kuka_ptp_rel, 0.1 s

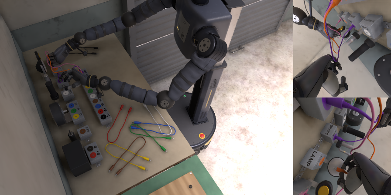R joints 51 15 -36 50 47 -18 -90, 835 -187 114, 88 -31 -35, 33 94 -1, 1, tips 17 34 106, 18 56 108, 7 46 62, -10 43 56, -22 42 51. L joints 38 10 -36 74 -33 -10 -33, 770 74 198, 96 26 12, -26 96 0, 11, tips 17 -28 107, 17 -65 108, 7 -43 74, -10 -40 66, -21 -39 59. Torso joints 758. Base. Camera 567 949 1214, -15 -55 -82, -96 27 0

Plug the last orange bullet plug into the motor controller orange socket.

R: PTP_REL {A1 -0.02, A2 0.03, A3 -0.06, A4 -0.06, A5 0.16, A6 0.08, A7 -0.10}
R: GRIP(0.0)
L: PTP_REL {A1 0.10, A2 -0.10, A3 0.03, A4 -0.22, A5 -0.03, A6 0.09, A7 -0.01}
L: GRIP(10.6)
